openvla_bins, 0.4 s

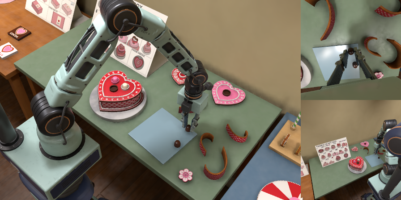R 152 97 1281, 1 67 75, 81 44 -40, 24. Base. Camera 1074, -1 -67 -74

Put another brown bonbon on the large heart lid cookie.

78 81 120 127 130 132 43 128 128 128
